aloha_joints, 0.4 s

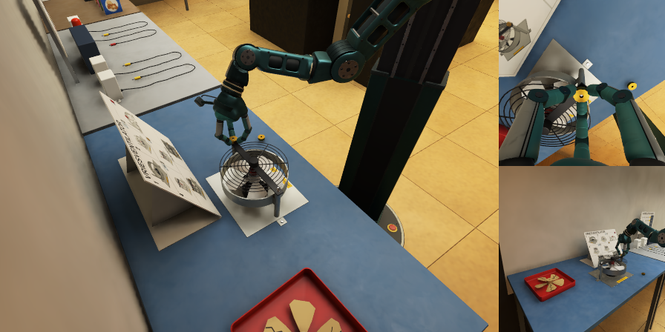R joints 54 28 76 26 -74 140, 414 -386 133, 0 1 -100, -97 24 1, 19, tips 0 -19 152, 15 9 152, -15 9 152. Torso joints 841. Base. Camera 958 26 717, -58 -38 -72, -52 86 -4
[0.947, 0.495, 1.333, 0.446, -1.294, 2.436, 0.13, 0.000, -0.019, 0.152, 0.015, 0.009, 0.152, -0.015, 0.009, 0.152, 0.841, 0.000, 0.000, 0.000]

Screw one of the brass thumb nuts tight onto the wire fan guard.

[0.905, 0.458, 1.396, 0.242, -1.197, 2.776, 0.14, 0.000, -0.020, 0.152, 0.016, 0.009, 0.152, -0.016, 0.009, 0.153, 0.841, 0.000, 0.000, 0.000]
